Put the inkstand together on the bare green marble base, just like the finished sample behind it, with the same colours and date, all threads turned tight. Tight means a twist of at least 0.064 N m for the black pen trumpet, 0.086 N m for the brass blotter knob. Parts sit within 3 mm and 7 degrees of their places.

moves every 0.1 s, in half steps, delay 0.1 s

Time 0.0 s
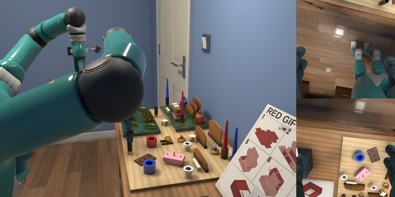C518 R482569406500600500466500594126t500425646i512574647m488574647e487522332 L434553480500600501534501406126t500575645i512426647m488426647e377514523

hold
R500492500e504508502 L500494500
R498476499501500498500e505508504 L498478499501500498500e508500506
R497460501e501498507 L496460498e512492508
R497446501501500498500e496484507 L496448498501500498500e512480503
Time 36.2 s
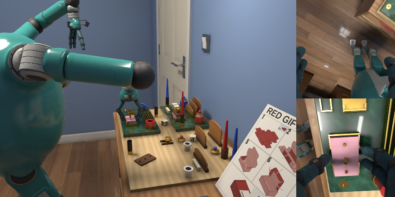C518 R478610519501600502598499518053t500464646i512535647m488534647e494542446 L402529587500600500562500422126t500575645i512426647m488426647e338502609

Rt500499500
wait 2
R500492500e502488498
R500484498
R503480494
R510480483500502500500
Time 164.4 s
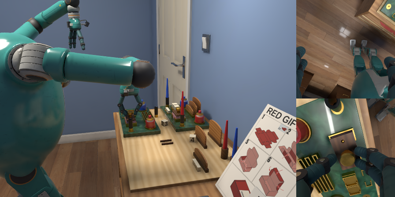C518 R478603519500600500400500498029t500477646i512523647m488523647e494541447 L402529587500600500562500422126t500575645i512426647m488426647e338502609

R498500502500390500500e502484504
R500500502500390500500
R500500502500392500500
R498500500500392500500
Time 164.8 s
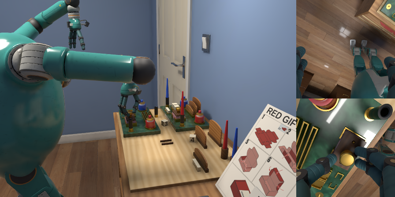C518 R478603520500600500434500425029t500477646i512523647m488523647e495538448 L402529587500600500562500422126t500575645i512426647m488426647e338502609

R498500500502390500500
R498500500502396500500
R500500500500436500500
R500500500500478500500
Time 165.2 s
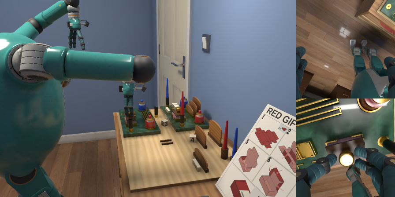C518 R478603520500600500504500400029t500477646i512523647m488523647e495537448 L402529587500600500562500422126t500575645i512426647m488426647e338502609

hold
R500500498500500500500
Rt500505500i500496500m500495500
R500500500i500495500
R500500500500502500500t500505500m500495500
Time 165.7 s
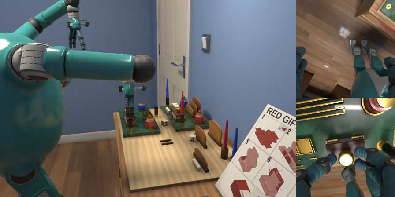C518 R478603519500600500508500400028t500477646i512522647m488522647e495537448 L402529587500600500562500422126t500575645i512426647m488426647e338502609

Rt500505500i500495500m500494500
R500500500500508500500t500501500i500495500m500494500
R500500500500546500500i500495500m500499500
R502500500500586500500t500502499i500499500m500498499
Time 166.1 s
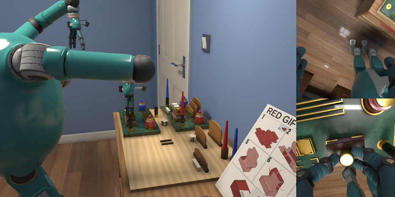C518 R478602520500600500505500400019t500481646i512517647m488517647e495537448 L402529587500600500562500422126t500575645i512426647m488426647e338502609

R502502500500602500500t500511496i500496498m500493497e500502500
R502502500498606500500t500518493i500491496m500487495
R502500500498608500500t500521490i500487494m500483493
R500500500500608500500t500520491
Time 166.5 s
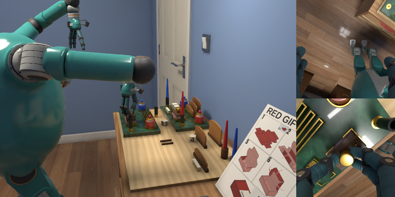C518 R478603519500600500439500421016t500483645i512515646m488517647e495538447 L402529587500600500562500422126t500575645i512426647m488426647e338502609

R500500500500606500500i500487495
R500500498500606500500t500518492m500483493
R500500498500606500500
R500500498500608500500t500516493i500489496m500484494
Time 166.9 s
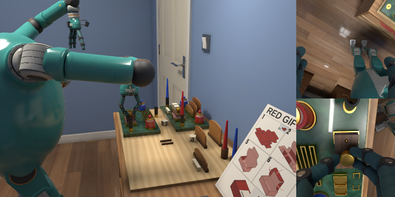C518 R478603519500600500401500489015t500484645i512515646m488517647e495540447 L402529587500600500562500422126t500575645i512426647m488426647e338502609

R500500500500608500500t500518492i500487495m500483493
R500500500500608500500e498504500
R500502498498606500500
R500500498498606500500
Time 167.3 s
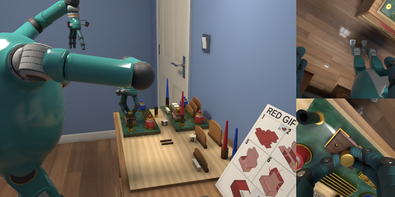C518 R478603519500600500424500565015t500484645i512515646m488517647e494543446 L402529587500600500562500422126t500575645i512426647m488426647e338502609

R498502500500608500500
R498500500500608500500
R498500500500608500500
R498500500500606500500
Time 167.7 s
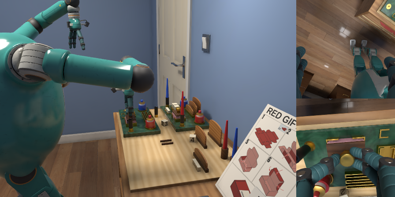C518 R478603519500600500494500600015t500484645i512515646m488517647e494545446 L402529587500600500562500422126t500575645i512426647m488426647e338502609

R498500500500606500500
R498500500500608500500
R500500502500606500500e498510502
R500500502500600500500
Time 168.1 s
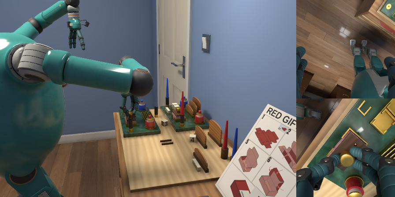C518 R477603519500600500568500573015t500484645i512515646m488517647e493549446 L402529587500600500562500422126t500575645i512426647m488426647e338502609

R500500500500564500500
Rt500513495i500491497m500487495
hold
hold
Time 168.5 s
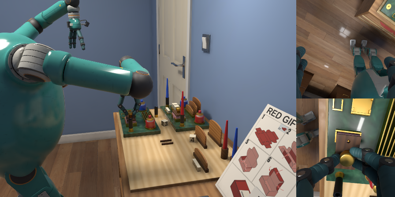C518 R477603519500600500594500534015t500484645i512515646m488517647e492550446 L402529587500600500562500422126t500575645i512426647m488426647e338502609

R500500500500544500500
R500500502500582502500
R500500502498560502500
R500500500498522500500
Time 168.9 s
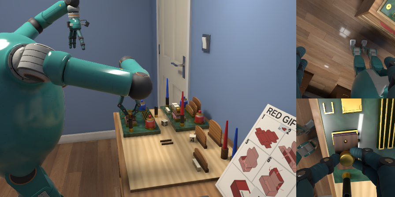C518 R477603519500600500600500504015t500483645i512515646m488517647e492552446 L402529587500600500562500422126t500575645i512426647m488426647e338502609

hold
hold
R500500500500544500500t500515494i500490496m500485495
R500500502500582500500t500513495i500492497m500487495
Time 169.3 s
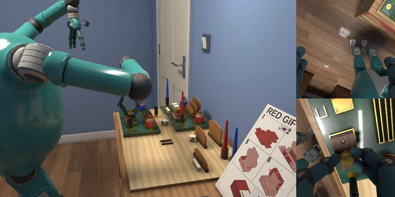C518 R477603519500600500600500494015t500483645i512515646m488517647e492552447 L402529587500600500562500422126t500575645i512426647m488426647e338502609

R500500500500560500500
R500500500500522500500
Rt500514495i500491497m500486495
Rt500516493i500489496m500485494
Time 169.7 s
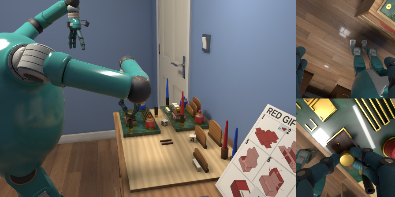C518 R477603519500600500590500456015t500483645i512515646m488517647e491555447 L402529587500600500562500422126t500575645i512426647m488426647e338502609

R498500500500508500500t500519492i500487495m500483493
R500500502500544500500e500502500
R500500502500576500500
R500500500500558500500m500482493
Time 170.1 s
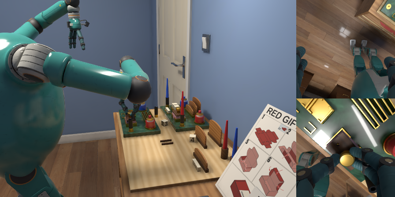C518 R477603519500600500583500444015t500484645i512515646m488517647e491555447 L402529587500600500562500422126t500575645i512426647m488426647e338502609

R500500500500524500500
hold
hold
Rt500514494i500491496m500486495
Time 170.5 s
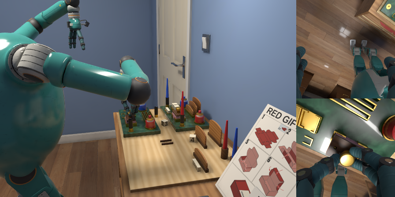C518 R478603519500600500565500424015t500484645i512514646m488517647e490556447 L402529587500600500562500422126t500575645i512426647m488426647e338502609

Rt500505499i500497499m500495499
Rt500499500i500501500m500501500
Rt500498500i500502500m500502500
Rt500497500i500503500m500503500
Rt500496500i500504500m500504500
Rt500494499i500506500m500505499
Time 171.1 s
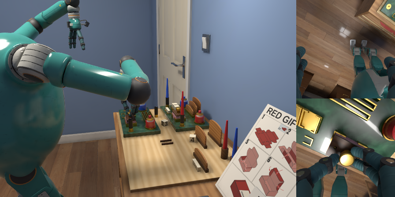C518 R477603520500600500565500424020t500481646i512517646m488519647e490556447 L402529587500600500562500422126t500575645i512426647m488426647e338502609

Rt500496499m500503499
Rt500498500
hold
hold
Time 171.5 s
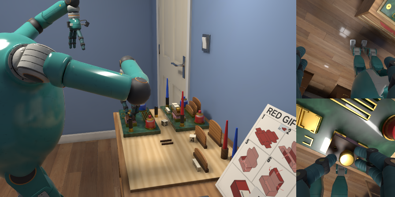C518 R477603519500600500565500424030t500476646i512523646m488523646e490556447 L402529587500600500562500422126t500575645i512426647m488426647e338502609

hold
R500498500
R500490500
R500482500
R503480496500498500500
R510480487500494500500
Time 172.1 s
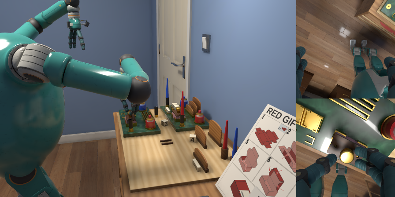C518 R477600519500600500565500424030t500476646i512523646m488523646e491555448 L402529587500600500562500422126t500575645i512426647m488426647e338502609

R530476466500486500500
R552474445500478500500
R568480427500472500500
R576488416500468500500
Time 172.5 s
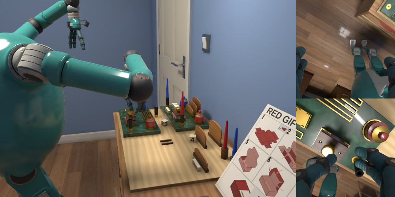C518 R486595510500600500574500433030t500476646i512523646m488523646e493551440 L402529587500600500562500422126t500575645i512426647m488426647e338502609

R580494412500466500500
R582496409500464500500
R582500411500464500500
R580502412500464500500e485464429
